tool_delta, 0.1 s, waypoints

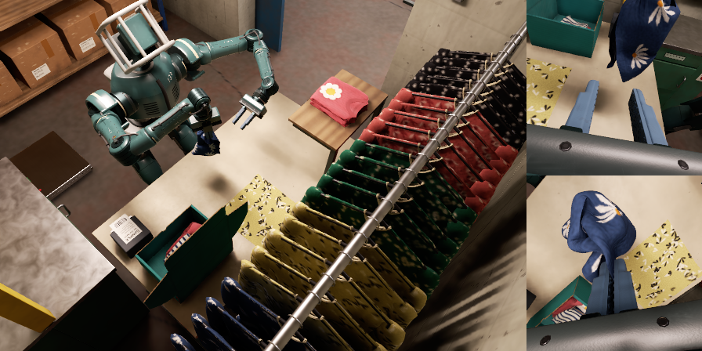R -176 1173 931, 7 100 6, 93 -8 35, 3. L -67 1253 1055, -62 38 -69, -75 -1 66, 35. Base. Camera 1501, 2 84 54, 100 -3 0

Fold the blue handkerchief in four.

R497502506500500475502 L516495497500504500500 B500501500
